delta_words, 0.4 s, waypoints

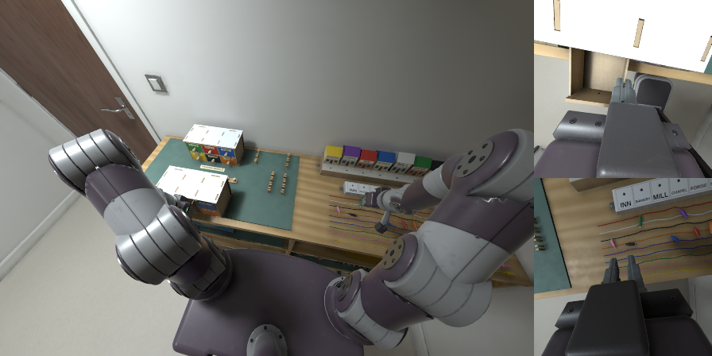R 391 608 328, 9 89 44, 98 0 -20, 18. L -328 684 330, 6 95 31, 98 0 -20, 2. Base. Camera 824, 0 81 59, 100 0 0

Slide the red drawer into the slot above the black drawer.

R right 0 L right 6 down 4 away 30 tipaway 0 open 16 B500500500
